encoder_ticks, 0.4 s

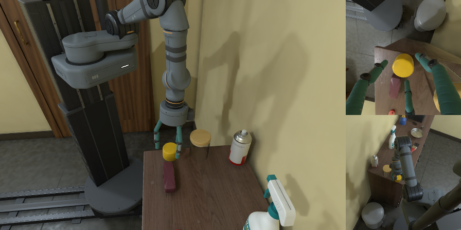R joints -66 68 58 120 -87 8 66, 435 96 46, 2 -12 -99, -26 96 -13, 93. Torso joints 869. Base. Camera 858 -286 667, -57 53 -62, 69 73 -1
1299,2819,2703,3419,1054,2142,2800,93,869,0,0,2048

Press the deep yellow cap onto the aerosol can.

1289,2833,2711,3408,1049,2142,2802,93,869,0,0,2048
